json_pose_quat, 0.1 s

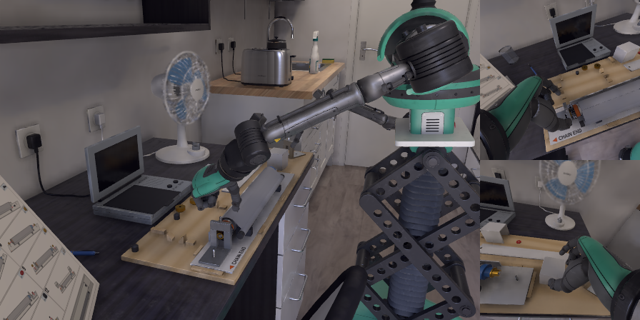R 425 -63 108, 26 43 -87, 95 -27 16, 39, tips 15 9 124, 15 84 126, 6 44 74, -10 40 66, -22 39 60. L 417 531 131, 0 -40 -92, -100 -3 2, 38, tips 15 -10 125, 15 -83 125, 7 -43 74, -10 -40 66, -21 -39 60. Base. Camera 98 1270 511, 33 -89 -33, -94 -34 0
{"right": {"position": [0.425, -0.063, 0.108], "rotation": [0.089, -0.759, -0.597, -0.244], "gripper": 0.039, "thumb": [0.015, 0.009, 0.124], "index": [0.015, 0.084, 0.126], "middle": [0.006, 0.044, 0.074], "ring": [-0.010, 0.040, 0.066], "little": [-0.022, 0.039, 0.060]}, "left": {"position": [0.417, 0.531, 0.131], "rotation": [0.150, 0.704, -0.680, 0.141], "gripper": 0.038, "thumb": [0.015, -0.010, 0.125], "index": [0.015, -0.083, 0.125], "middle": [0.007, -0.043, 0.074], "ring": [-0.010, -0.040, 0.066], "little": [-0.021, -0.039, 0.060]}, "base": [0.000, 0.000, 0.000]}

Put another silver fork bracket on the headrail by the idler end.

{"right": {"position": [0.428, -0.108, 0.109], "rotation": [0.080, -0.805, -0.557, -0.188], "thumb": [0.015, 0.010, 0.124], "middle": [0.006, 0.043, 0.074]}, "left": {"thumb": [0.015, -0.009, 0.125], "index": [0.015, -0.084, 0.125], "middle": [0.007, -0.044, 0.073]}}
